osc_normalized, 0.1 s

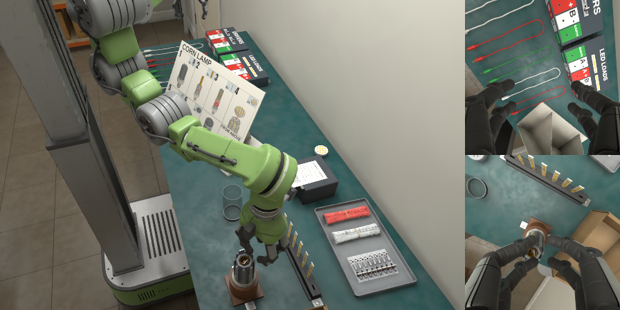R 271 -579 970, -1 1 -100, 47 -88 -1, 14, tips 18 -15 146, 18 15 146, -18 15 147, -18 -15 147. L 369 437 1039, 8 -7 -99, 92 -39 10, 80, tips 18 48 147, 18 -48 147, -18 -48 147, -18 48 147. Base. Camera 100 -925 1656, 21 66 -72, 95 -31 -1

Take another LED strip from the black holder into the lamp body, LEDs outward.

[0.142, -0.057, -0.027, 0.000, 0.000, 0.312, 0.78, 0.000, 0.000, 0.000, 0.000, 0.000, 0.000, 0.000, 0.000, 0.000, 0.000, 0.000, 0.000, 0.004, -0.004, 0.000, 0.000, 0.000, 0.000, -0.27, 0.000, 0.000, 0.000, 0.000, 0.000, 0.000, 0.000, 0.000, 0.000, 0.000, 0.000, 0.000, 0.000, 0.000, 0.000]
